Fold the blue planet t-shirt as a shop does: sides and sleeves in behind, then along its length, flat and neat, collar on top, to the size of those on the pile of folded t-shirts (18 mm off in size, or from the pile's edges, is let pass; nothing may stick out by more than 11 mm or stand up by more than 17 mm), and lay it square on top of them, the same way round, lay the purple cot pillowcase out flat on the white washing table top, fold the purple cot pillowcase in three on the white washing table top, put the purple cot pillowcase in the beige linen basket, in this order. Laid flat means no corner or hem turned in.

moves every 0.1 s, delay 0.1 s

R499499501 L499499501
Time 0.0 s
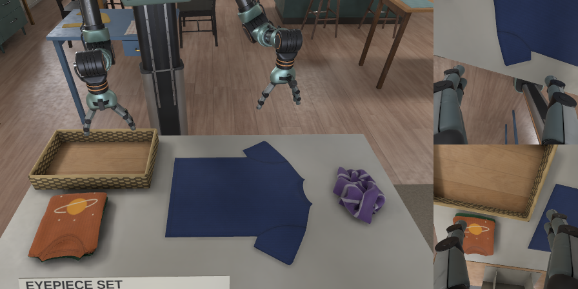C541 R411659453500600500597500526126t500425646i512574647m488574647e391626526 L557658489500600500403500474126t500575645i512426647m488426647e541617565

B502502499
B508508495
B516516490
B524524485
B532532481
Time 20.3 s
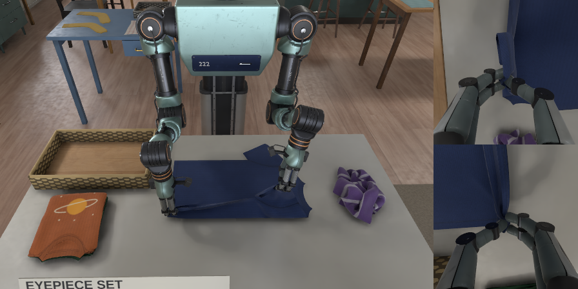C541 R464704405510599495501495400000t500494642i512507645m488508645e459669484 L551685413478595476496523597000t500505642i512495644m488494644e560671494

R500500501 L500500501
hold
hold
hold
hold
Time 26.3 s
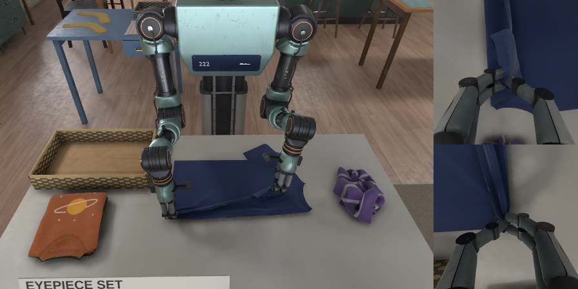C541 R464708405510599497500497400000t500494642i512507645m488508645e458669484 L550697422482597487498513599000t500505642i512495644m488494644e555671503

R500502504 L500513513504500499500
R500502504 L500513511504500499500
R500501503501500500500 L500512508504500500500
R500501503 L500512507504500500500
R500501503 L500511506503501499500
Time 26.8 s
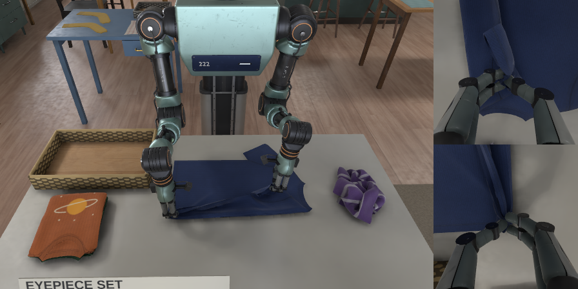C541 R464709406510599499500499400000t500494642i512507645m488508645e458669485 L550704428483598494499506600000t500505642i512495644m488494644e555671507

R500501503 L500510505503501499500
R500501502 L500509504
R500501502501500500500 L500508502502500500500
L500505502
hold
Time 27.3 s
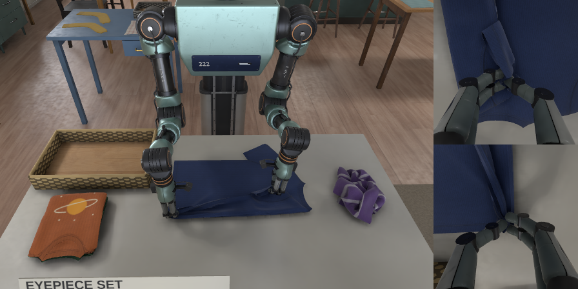C541 R464710407510599500500500400000t500494642i512507645m488508645e458669485 L550710430484599499500501600000t500505642i512495644m488494644e555671508

hold
hold
hold
L500494498499500500500
L500489495497500500500
L501485492496499500500
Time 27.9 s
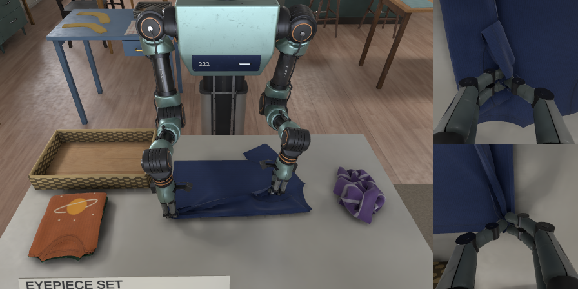C541 R464710407510599500500500400000t500494642i512507645m488508645e458669485 L550709430484599499499501600000t500505642i512495644m488494644e555671507

L501485492496499501500
L501484491496500501500
L501483490495500501500
L501481488495500501500
L501481488495499501500
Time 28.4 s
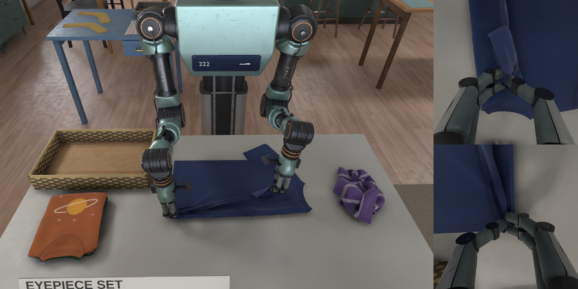C541 R464710407510599500500500400000t500494642i512507645m488508645e458669485 L551701424482598491499509600000t500505642i512495644m488494644e556672504

L501480487494499501500
L501480487494500501500
L501477485494500501500
L501475484494499501500
L501475484494499500500
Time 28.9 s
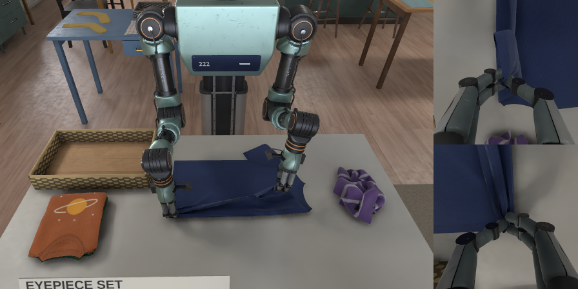C541 R464710407510599500500500400000t500494642i512507645m488508645e458669485 L551692417481596482498518598000t500505642i512495644m488494644e558672498

L501475483494500500500
L500480482494500500500
L501485482494499500500
L501493481498499499500
L501499479501500499500
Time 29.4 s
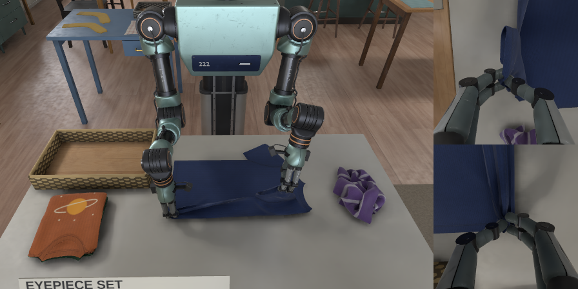C541 R464710407510599500500500400000t500494642i512507645m488508645e458669485 L552681407481594471496528596000t500505642i512495644m488494644e558670490

L501505478503500499500
L501508479504500498500
L501509484504500498500
L501509489504500498500
L501510496503500499500
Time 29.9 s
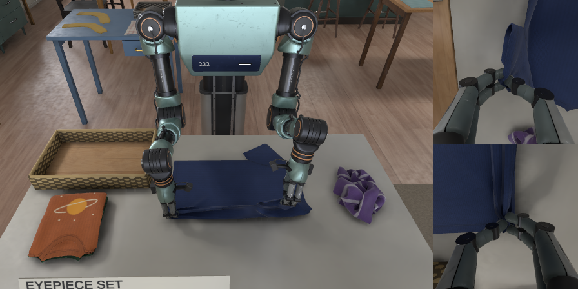C541 R464710407510599500500500400000t500494642i512507645m488508645e458669485 L552685397484596478497522598000t500505642i512495644m488494644e559668479

L500510502503500499500
L500512507503500499500
L500512509503501499500
L500513510503501499500
L500513512503500499500
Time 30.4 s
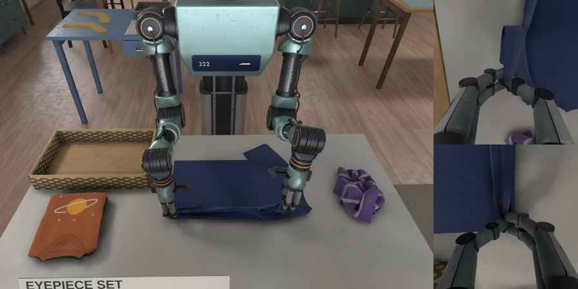C541 R464710407510599500500500400000t500494642i512507645m488508645e458669485 L552690398485597483498517599000t500505642i512495644m488494644e559668479

L500513513503500500500
L500512515503500500500
L500512516503500500500
L500513518503500500500
L500512519503500500500
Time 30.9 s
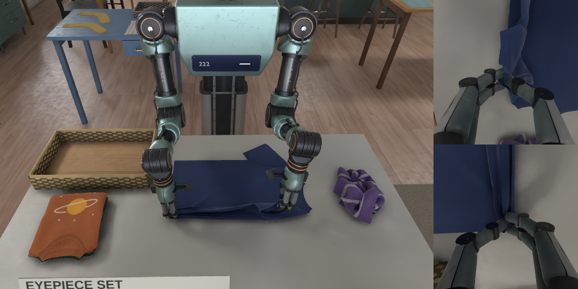C541 R464710407510599500500500400000t500494642i512507645m488508645e458669485 L552698405486598489498511599000t500505642i512495644m488494644e558669485

L500511518503500500500
L500511518503500500500
L500510516503501500500
L500509516503501500500
L500508516
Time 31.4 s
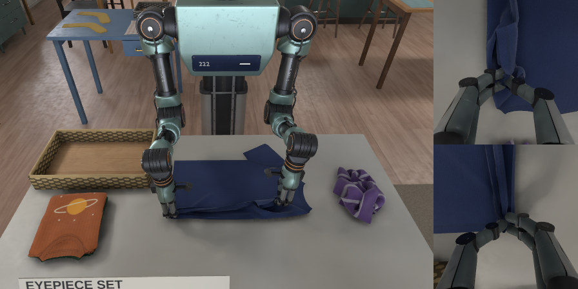C541 R464710407510599500500500400000t500494642i512507645m488508645e458669485 L552704414486599494499506600000t500505642i512495644m488494644e558671492

L500507515502500500500
L499507515502500500500
L499506513502500500500
L500506513502500500500
L500505511502500500500
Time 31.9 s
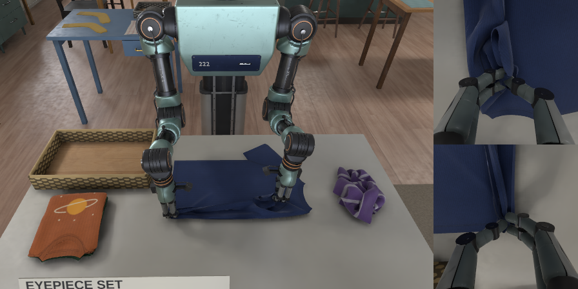C541 R464710407510599500500500400000t500494642i512507645m488508645e458669485 L552707421486599498499502600000t500505642i512495644m488494644e558671498

L500505511502500500500
hold
hold
hold
L500500501
hold
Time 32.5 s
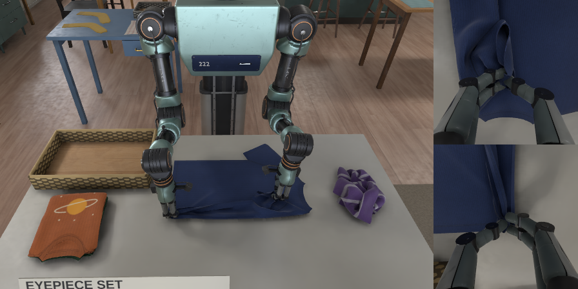C541 R464710407510599500500500400000t500494642i512507645m488508645e458669485 L552710424486599500499500600000t500505642i512495644m488494644e557672501

hold
L500499501
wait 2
L500499502
L500499504
R499499502 L500500507
R499499503 L500500509500500501500
R499499503 L500500510
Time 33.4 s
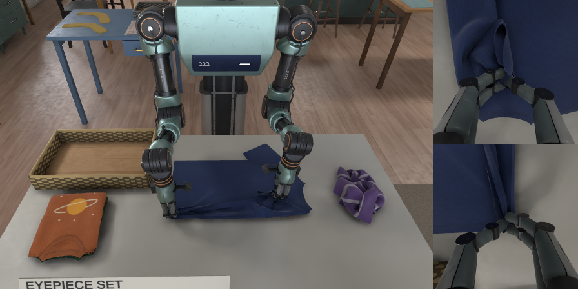C541 R463710408510599500500500400000t500494642i512507645m488508645e458669485 L552710426486599500499500600000t500505642i512495644m488494644e557672503

L500499510
R499499502 L500499510
R499499503 L500499509
L499500509500500501500
R500499502 L499500508
